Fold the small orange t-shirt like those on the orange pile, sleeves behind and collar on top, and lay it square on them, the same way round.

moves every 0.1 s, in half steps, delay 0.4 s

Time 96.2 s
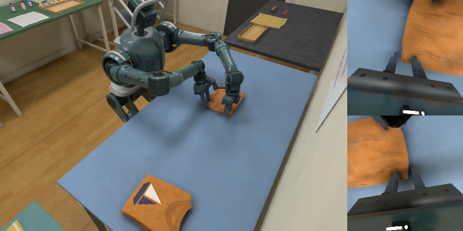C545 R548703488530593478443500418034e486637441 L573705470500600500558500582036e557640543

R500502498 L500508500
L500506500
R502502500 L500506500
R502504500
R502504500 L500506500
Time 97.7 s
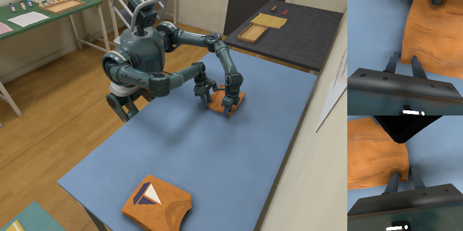C545 R549705487530593478443500418034e487638441 L573707470500600500558500582036e557641542

hold
R502504500
hold
R502504500
hold
R500506498
hold
L500508500
R502506500500500500495 L500508502500500500493
R504506501 L501508504
R503506503499500502493 L503508505500500502489
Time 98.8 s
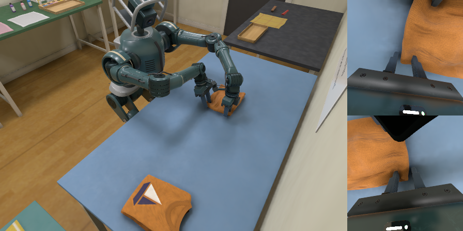C545 R549706487531593479443500418034e487638441 L573707470500600500558500582036e557641542

R503506503 L503508505
R503506503500500502494 L503508505499500502493
R503506505 L505508505
R505506505500500500494 L503508503500500500494
R505506505 L503508505
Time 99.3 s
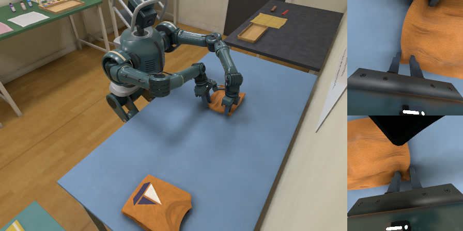C545 R550706488531593479443500418023e487638442 L574707471501600501557499582023e558641543

R503506505500500502495 L506508507500500500495
R503506505 L506508507
R503508503 L505506505
hold
L503508503
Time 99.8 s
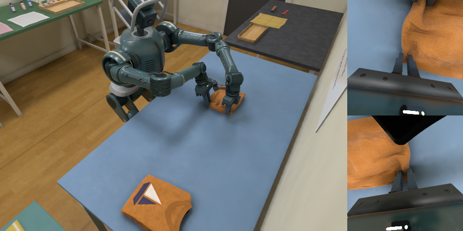C545 R550706489531593479443500418012e488639443 L574707472500600500557500582012e559641544

hold
hold
L502508501
hold
R500506502
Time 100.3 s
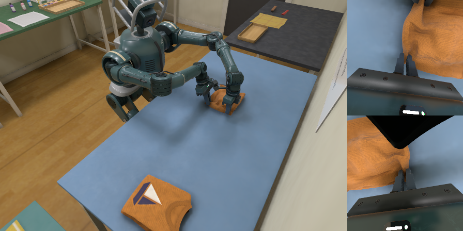C545 R551706489531593479443500418008e489639444 L575707473500600500557500582008e559640545

hold
hold
hold
R500508500500500500500
hold
hold
R500506502
hold
hold
R500508500
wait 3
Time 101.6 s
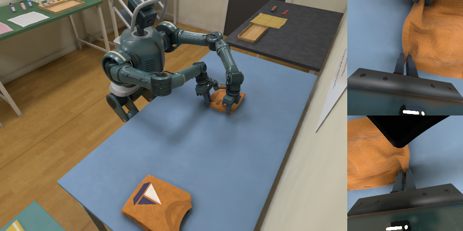C545 R551706489531593478443500418008e489639444 L575707473500600500557500582008e559640545

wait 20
L502510501
hold
L502508501
hold
hold
hold
hold
hold
hold
hold
hold
L502506501
L502508501
hold
hold
hold
hold
hold
hold
hold
hold
R500506500500502502500 L502506501
L502504501
R500504500 L502502501
R498502500500500502500 L502500501
R500498502 L502496501
R500492502 L502490501
R501484504 L503482503
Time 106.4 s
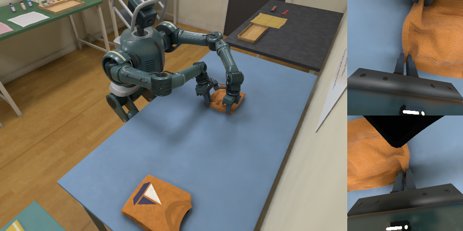C545 R551706489531593478442500418008e489639444 L575707473500600500557500582008e559640545

R503476503 L503474503
R503468503 L503470503
R505464503 L503466503
R505464505 L503462505
R504464507 L503462505
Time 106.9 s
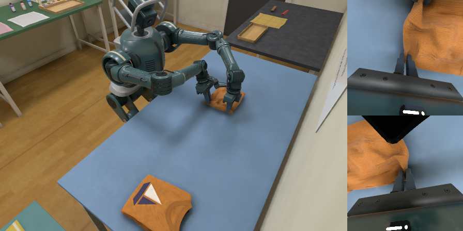C545 R551703490530593478442500418007e489638444 L575704473500600500557500582007e560639546

R503462505 L503464505
R503462505 L503462505
R506462507 L506462507
R506462509 L506462509
R506460509 L504460509
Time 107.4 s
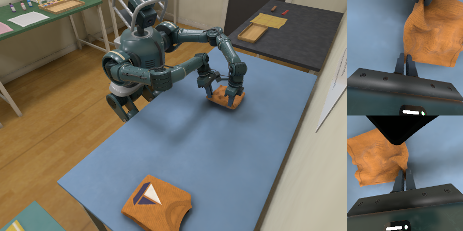C545 R552693491530593478442500418007e489633445 L576694475500600500557500582007e559635547

R506458509 L505460511
R507456511 L507456511
R507456513 L507456511
R507454513 L507454511
R507456511 L507456513
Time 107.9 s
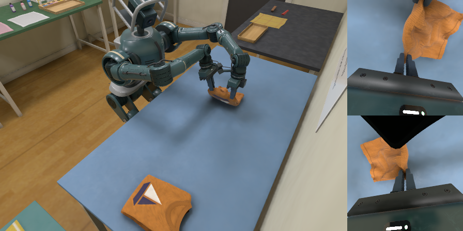C545 R554684493530593478442500418007e489628448 L577685476500600500557500582007e559630549

R506456509 L507458511
R504460509 L504460509
R504462507 L501462506
R503462503 L501462504
R500466502 L500466502
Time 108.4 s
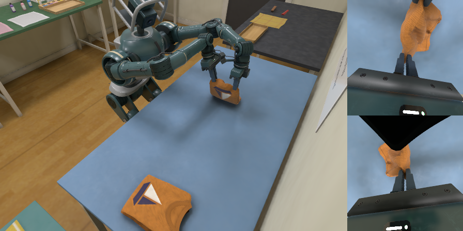C545 R556671496530593478442500418007e489623452 L579672479500600500557500582007e558625551

R500468500 L500468500
R500468500499500502500 L498468500499500502500
R499470502497500503500 L498470500497500503500
R499472502496500501500 L499472502497500503500
R498472500497500503500 L498472500497500503500
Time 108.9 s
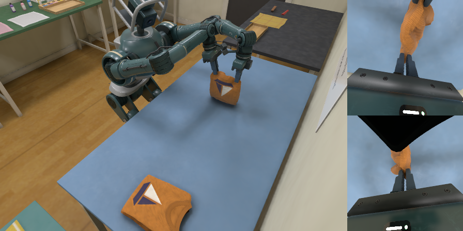C545 R556660498530593478442500418007e489618455 L580661481500600500557500582007e556621551

R498474500495500503500 L498474500495500503500
R499476502495500503500 L499476502495500503500
R499476502495500503500 L499476502495500503500
R498478500495500503500 L498480500495500503500
R498488500 L498488500
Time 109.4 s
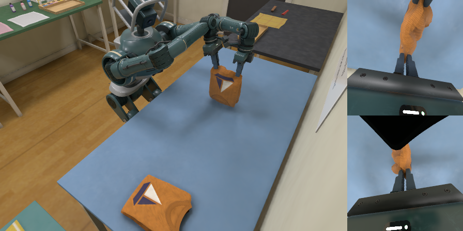C545 R556653498528593476442496418007e489615458 L580654481498600497557503582007e554618550

R500496500
hold
hold
hold
hold
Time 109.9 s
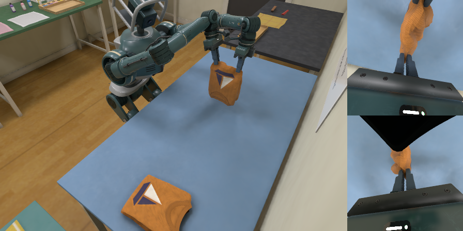C545 R556647498525593472443491419007e489612462 L579648482495600493557509582007e554616551

hold
hold
hold
hold
hold
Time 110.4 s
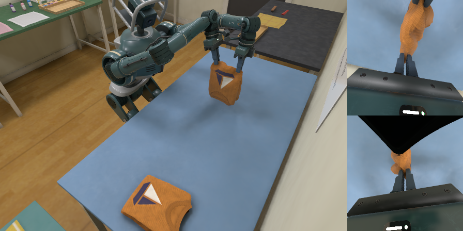C545 R556647498525593472443491419007e489612462 L579648482495600493557509582007e554616551

hold
hold
hold
hold
hold
R494496491500492500500 L500494498500492500500
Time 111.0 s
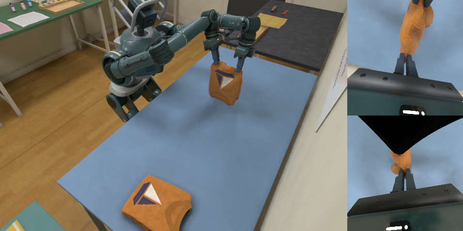C545 R556647498525593472443491419007e489612462 L579648482495600493557509582007e554616551

R489492482498484499500 L499488496498484500500
R486492479498480500500 L497490495498482500500
R487496481498482500500 L497494497498482500500
R489496480498482500500 L497496497498480500500
R488496478499480502500 L497496497499480502500
R488496478499480502500 L497496497499480502500
R490496478498480500500 L497496497498480500500
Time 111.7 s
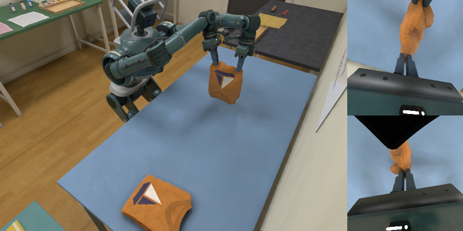C545 R554646496528592473449491414007e486611458 L579647481495600492551509586007e553615551

R490496478496480501500 L495496497496482501500
R488496478496480501500 L495496497496480501500
R490494478496480501500 L495494497496480501500
R490494478496480501500 L495494497496480501500
R490496478496480501500 L495494497496478501500
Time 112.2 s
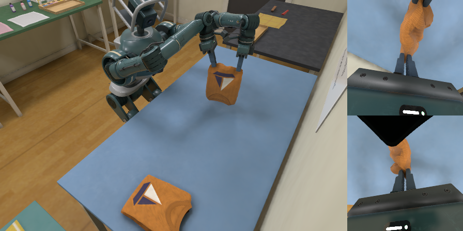C545 R551645490531592477466489407007e482613450 L578645480496599490534511593007e553615552

R492496477496478501500 L496496499496478501500
R494496477496478501500 L494496500496480501500
R492496477496478501500 L493496498496480501500e497486511
R494496475496478501500 L493496498496478501500
R493496473496478499500 L495496497496476499500
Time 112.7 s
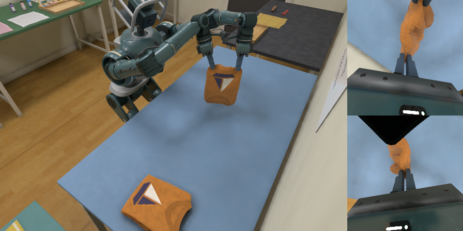C545 R548643483535592481486485402007e477614444 L577644479498599485513515598007e554613554

R497496472496476499500 L495496497496476499500
R499496471496476499500 L497494495496478499500
R501496471494476500500 L497494495494476500500
R503496470494476500500 L497496495493476498500
R504494468493476498500 L499496494493476498500
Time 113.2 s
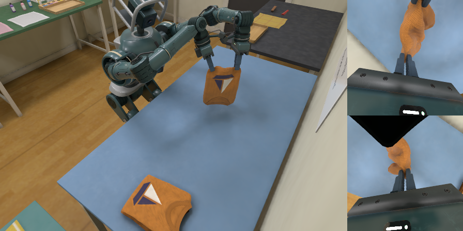C545 R546642476539591485507481402007e472617437 L575643479501598481493519598007e553610558

R506496467493474498500 L498496492493476498500
R507496469493474498500 L498496492493476498500
R507496469493474498500 L498496492493478498500
R507496469493476498500 L496496493493478498500
R509496471493478496500 L496496493495478495500
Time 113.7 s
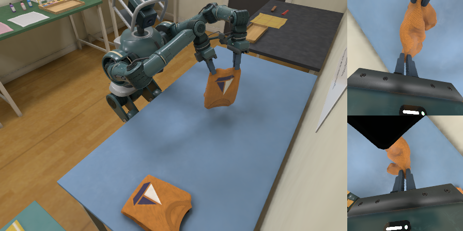C545 R547641468543590490529475408007e467620432 L574642477508597477471525593007e553608560

R510496473495478495500 L498496492495478495500
R508498475495478495500 L496498493495480495500
R508498475495478495500 L496496493495482495500
R509496477493480496500 L494496493495482495500
R509496479495482495500 L494498493495482495500
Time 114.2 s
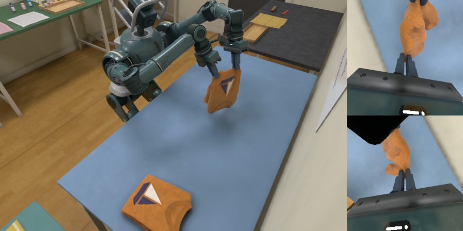C545 R548640461546588494548470418007e464624429 L574641475515595473454531584007e552605562

R509498479495482495500 L496498493495482495500
R507498480495482495500 L496496493495484495500
R509498479495482495500 L496496493495484495500
R510498481495482495500 L496498493496484493500
R510498483494482493500 L496498493496484493500
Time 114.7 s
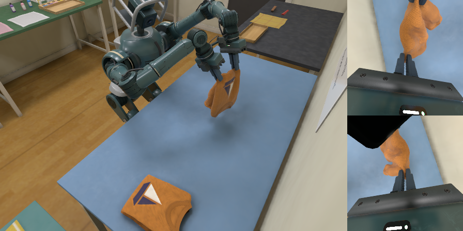C545 R551639454551586499562463431007e462627427 L573640473525593472441537572007e549603562

R510496483496484493500 L496498493496484493500
R510498483496484493500 L496498493496484493500
R510500483494484493500 L498498492496486493500
R508498483495486495500 L498498492497488495500
R506498490497492497500 L497498497497492497500
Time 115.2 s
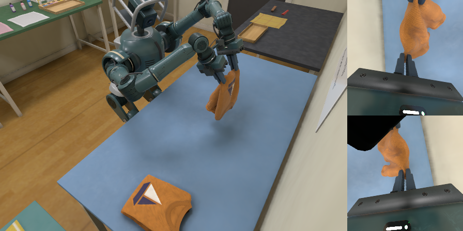C545 R554639448555583505571456446007e461629425 L572639471535590473433544559006e546600560

hold
hold
hold
hold
hold
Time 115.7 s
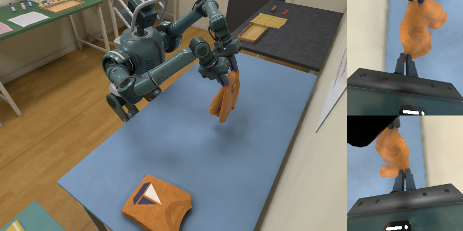C545 R556638444559581509575450457007e461631424 L571639469543587475429550549006e543598558

hold
hold
hold
hold
hold
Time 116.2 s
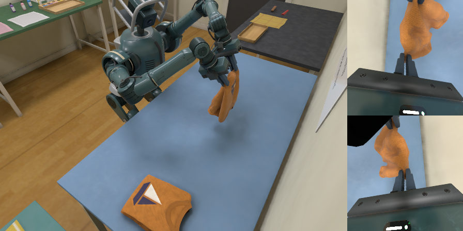C545 R556638444559580509575450457007e461632424 L571639469543587475429550549006e543598558

hold
hold
hold
hold
hold
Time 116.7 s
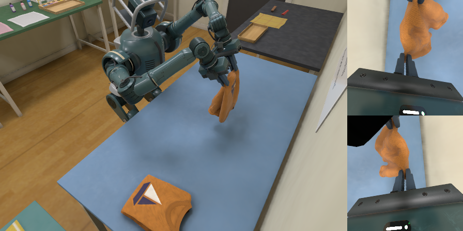C545 R556638444559580509575450457007e461632424 L571639469543587475429550549006e543598558

hold
hold
B500499500
B499496500
B499494500
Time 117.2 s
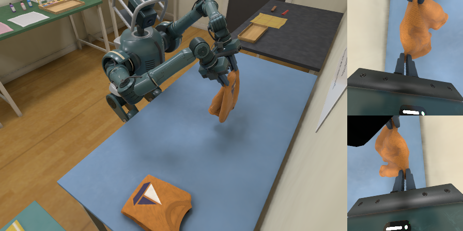C545 R556638444559580509575450457007e461632424 L571639469543587475429550549006e543598558

B499491500
B498489500
B498486500
B498484500
B497481500
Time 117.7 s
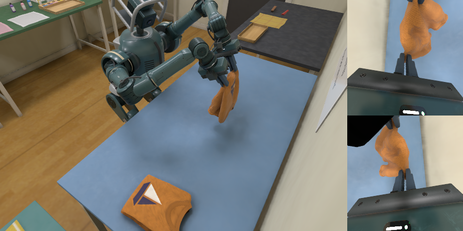C545 R555638443559580509575450457007e460632423 L570639468543587475429550549006e542598557

B497479500
B497477500
B496475500
B495473500
B495471500
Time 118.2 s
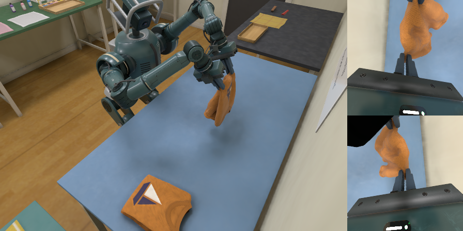C545 R551638438559580509575450457007e454632417 L565639463543587475429550549006e536598551

B496470500
R500500500 B496468500
B495467499
B494466499
B494464500
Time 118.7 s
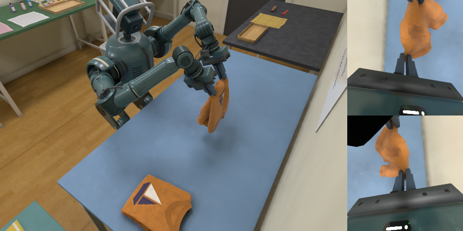C545 R540638427559580509575450457007e444632407 L554639452543587475429550549006e526598540

B495462500
B495462500
B494461500
B494461500
B494461500
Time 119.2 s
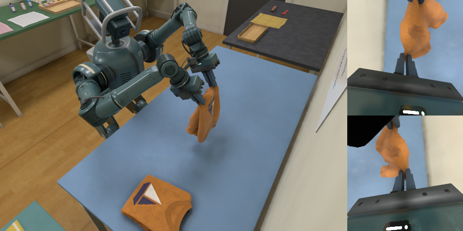C545 R527638413559580509575450457007e431632393 L542639438543587475429550549006e513598527

B494461500
B494460500
B494460500
B494461500
B494462500
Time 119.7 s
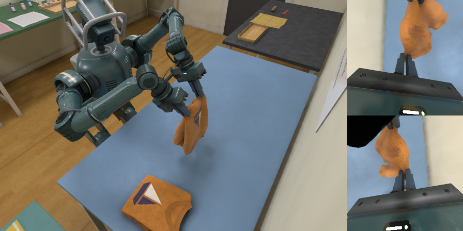C545 R512638397559580509575450457007e417632377 L527639422543587475429550549006e499598511

B494462499
B494462499
B494463500
B495465500
B495466500
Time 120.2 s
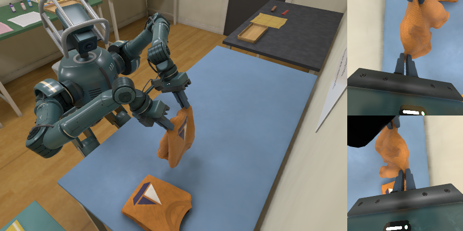C545 R497638381559580509575450457007e402632361 L512639406543587475429550549006e484598495

B495467500
B495468500
B496470500
B496472500
B496474500
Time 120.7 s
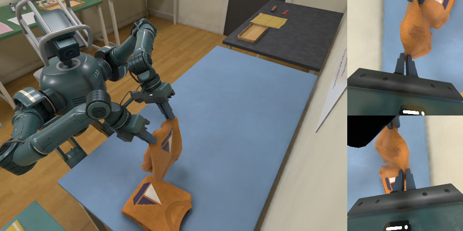C545 R483638366559580509575450456007e388632347 L498639391543587475429550549006e470598480

B496477500
B497479500
B497480500
B497483500
B498485500
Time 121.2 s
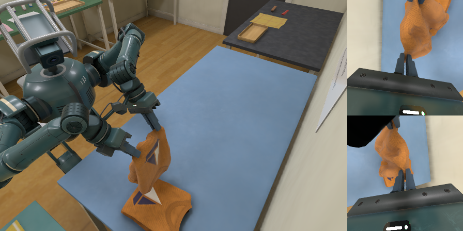C545 R472638354559580509575450456007e376632335 L487639379543587475429550549006e459598468

B498488500
B499490500
B499493500
B499495500
hold
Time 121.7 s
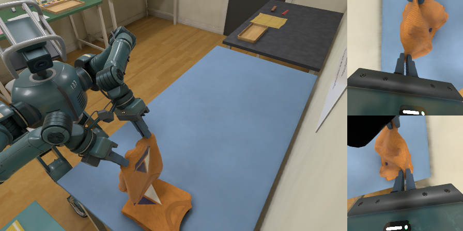C545 R465638347559580509575450456007e369632327 L479639372543587475429550549006e452598461

hold
hold
hold
hold
hold
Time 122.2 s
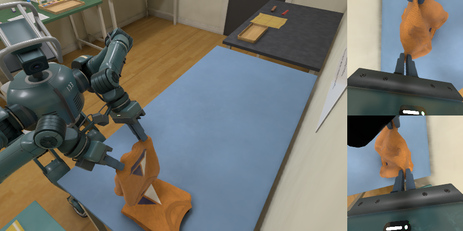C545 R462638344559580509575450456007e367632325 L477639369543587475429550549006e449598458

hold
hold
hold
hold
hold
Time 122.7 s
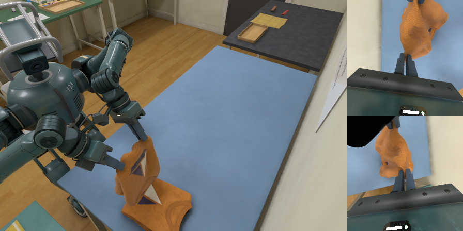C545 R463638344559580509575450456007e367632325 L477639369543587475429550549006e449598458

R511500493500500498500 L511500493500500498500
R521498486499498496500 L521500486497500497500
R526500481497498495500 L526502481497498495500
R526500481497500495500 L527500483497498495500
R525500483497500495500 L525498483497500495500
R525500485497500495500 L525500483497500495500
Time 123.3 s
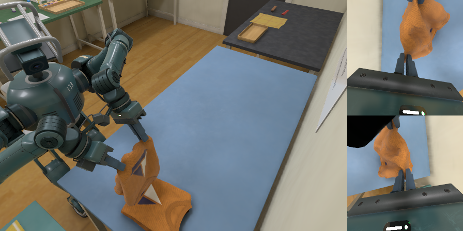C545 R464638343560580508574449457007e367632325 L479639368544586474429551549006e449598458

R525500483497500495500 L525500483497500495500
R525500483497500495500 L525498483497498495500
R525500483497500495500 L525500483497498495500
R524500482497500495500 L524500482497500495500
R525500483497500495500 L525500483497500495500
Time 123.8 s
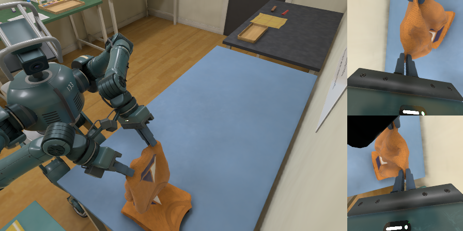C545 R471638339563577507572444459007e371632326 L486639364548583472431556547006e449601454

R525500483497500495500 L525500483497500495500
R525500483497500495500 L525500483495500495500
R525500483497500495500 L525498483495498495500
R525500483497500495500 L525500483497498495500
R523500484499500494500 L523500484
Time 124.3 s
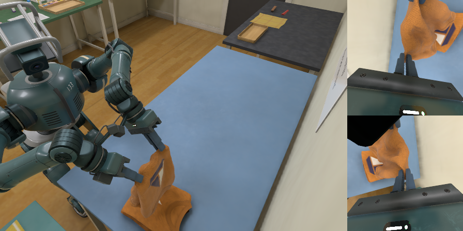C545 R477638335566575505570440460007e375633328 L492639360552580471434560545006e449604449

R514500490499500496500 L514500490499500496500
hold
R500498500
hold
hold
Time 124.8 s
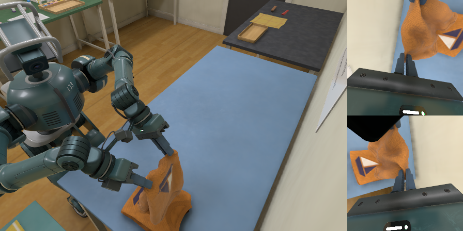C545 R484638330570571503567436462007e379633331 L498639355555577468436564543006e449608444

hold
hold
hold
hold
hold
